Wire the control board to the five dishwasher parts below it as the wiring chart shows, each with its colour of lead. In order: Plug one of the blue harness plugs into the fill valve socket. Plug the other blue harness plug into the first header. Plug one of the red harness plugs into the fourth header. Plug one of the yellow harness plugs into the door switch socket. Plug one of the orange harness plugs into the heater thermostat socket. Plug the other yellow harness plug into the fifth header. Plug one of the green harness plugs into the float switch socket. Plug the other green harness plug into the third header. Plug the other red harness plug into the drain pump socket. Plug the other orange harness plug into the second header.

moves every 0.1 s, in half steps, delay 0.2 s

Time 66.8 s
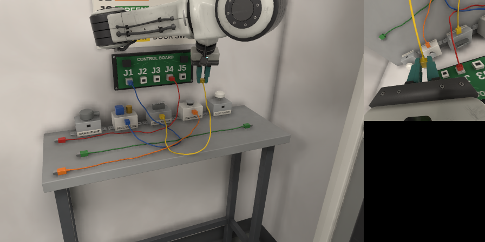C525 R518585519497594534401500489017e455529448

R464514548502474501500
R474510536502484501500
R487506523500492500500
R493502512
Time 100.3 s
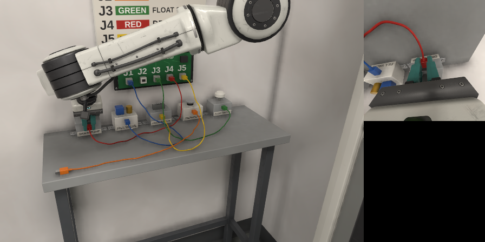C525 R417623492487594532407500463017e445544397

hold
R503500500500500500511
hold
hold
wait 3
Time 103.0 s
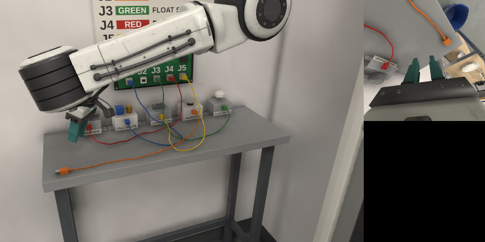C525 R418613453466594506483501401028e448540370

R494510449500462500500
R493514451500462500500
R492520458498464499500
R490524467498470499500e506514499
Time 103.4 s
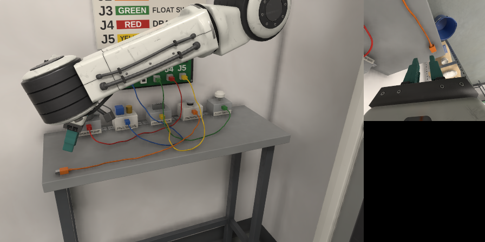C525 R417615442466594497512501401028e451542365

R492526481500478500500e503512502
R495522491500488500500
R497514498500496500500
R498506499
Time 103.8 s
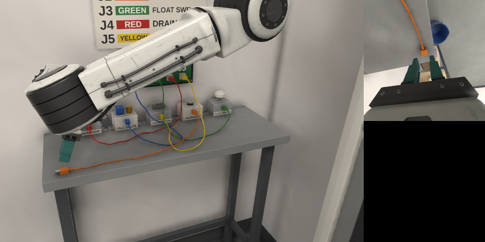C525 R415621436468594490532500405028e453546363

hold
hold
R502508501500496500500
R502518501499492502500
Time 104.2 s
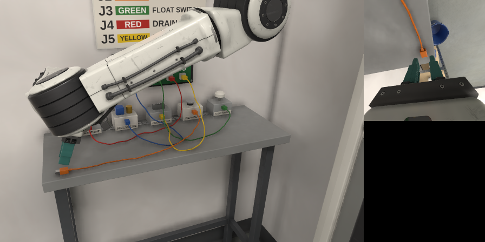C525 R415622436468594489532500405028e453547364

R502524501499492502500
R500528500500494500500
R500528500
R502526501
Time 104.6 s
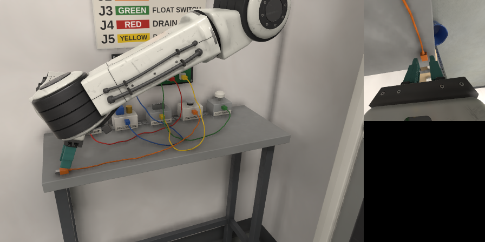C525 R415626436468594487537500407028e454549365

R500518500
R498510499
hold
hold
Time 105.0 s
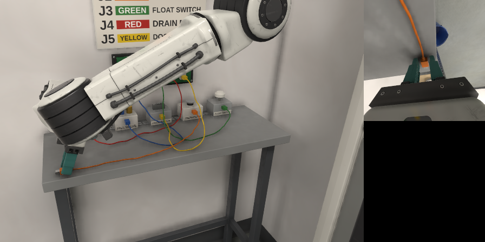C525 R415631436468594487538500407028e455553367

R502498501500500500472
hold
R500500500
hold
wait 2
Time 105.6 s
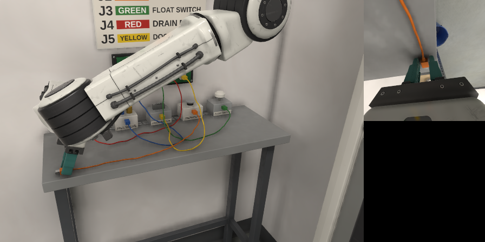C525 R415631436468594487538500407021e455553367

R500496500
R502488501
R504474501500504500500e494482495
R513452506500512500500e490468487
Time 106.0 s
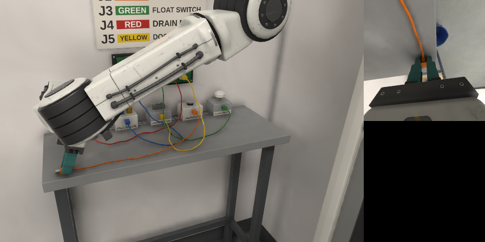C525 R415631436468594487538500407017e455553367

R524434511500520500500e488462486
R541426519500528500500e491462483
R556428526500534500500e490460487
R562432534498538499500
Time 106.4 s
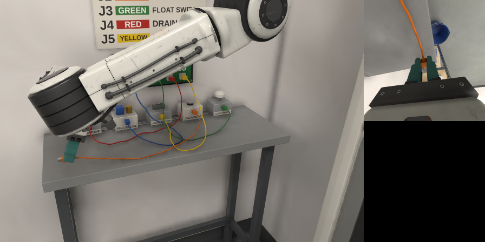C525 R419620438467594491527500404017e453547364

R563436540498538499500
R564444548500538500500
R565450556500538500500e478472531
R566454562498538499500e474472543
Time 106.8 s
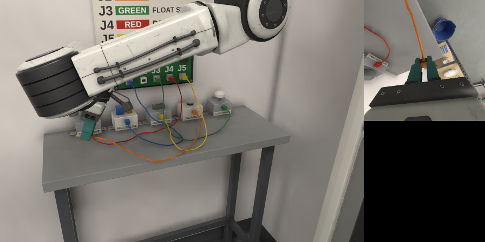C525 R432605445465594500500500400017e451539363

R565458566500538500500e475478554
R564464571500538500500e476482560
R563468572500538500500e478484567
R560470576500538500500e480484574
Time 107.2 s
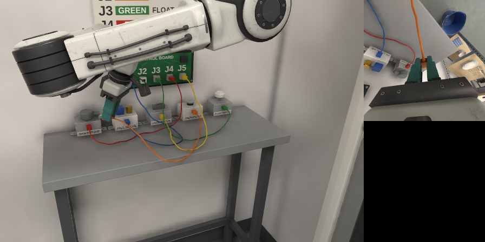C525 R446596459466594510471500404017e446534372

R560470578501538498500
R559472580501538498500
R555474582500538500500
R551478584500538500500e494482585
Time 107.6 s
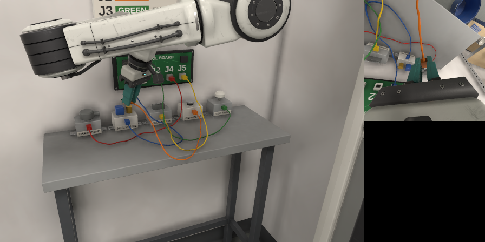C525 R460589475471594519445500416017e442530388

R546482587500538500500
R533490590500538500500
R518498593501538498500
R499506591501536498500
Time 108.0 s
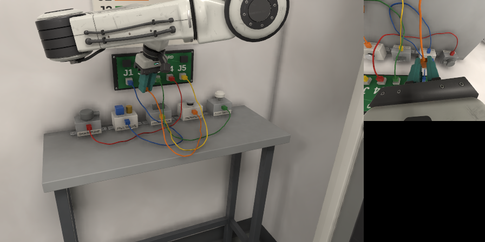C525 R470585494477594525424499435017e441527406

R486512583502534501500e508502545
R479516568502526501500e507498536
R479514552502518501500e508504529
R486510534500510500500
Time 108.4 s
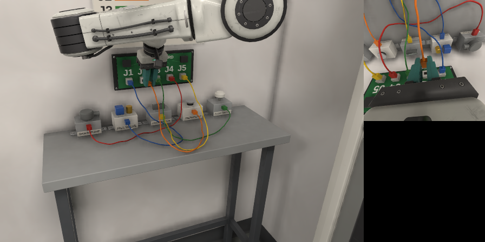C525 R470587512485594530410499457017e443528419

R492504519
hold
hold
hold
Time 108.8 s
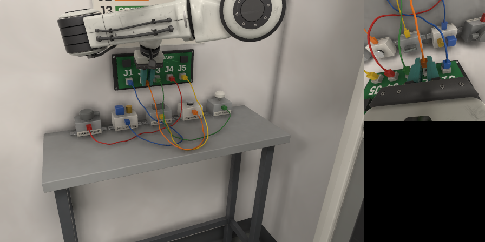C525 R468589519487594531407499463017e444528424

hold
R498500503501500498500
R494498508
R493498512
R494500513
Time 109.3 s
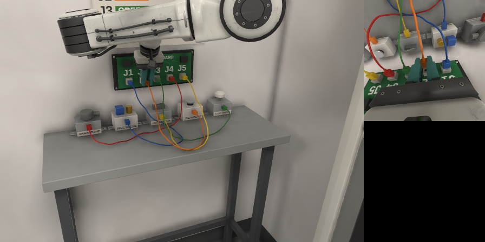C525 R467589519487594532407500463017e444529424

R495500516
R494500518
R492500519
R491500521
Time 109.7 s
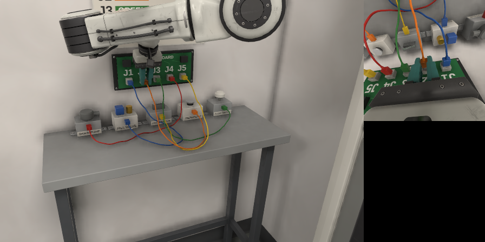C525 R466589522488594532407500463017e445529426

R492500517
hold
R496500505
R500500497
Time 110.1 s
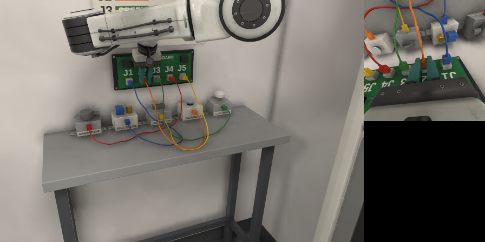C525 R465589524488595530407500463017e445529428

R501500496
hold
hold
R502500497500500500511
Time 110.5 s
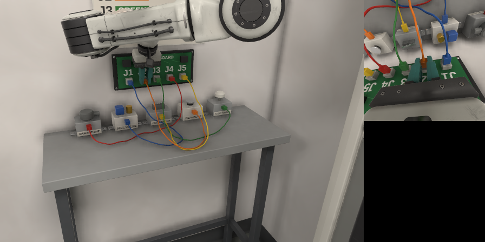C525 R465589524487594532407500463017e445529427

hold
hold
hold
hold
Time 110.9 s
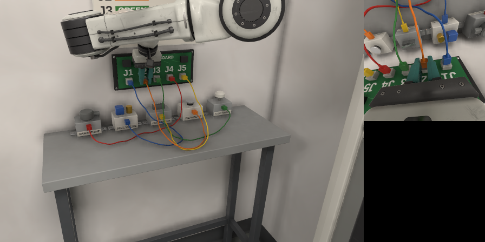C525 R466589523487594532407500463024e445529427

hold
R500494497
R499484492e495484493
R495472478
R485464458502500501500
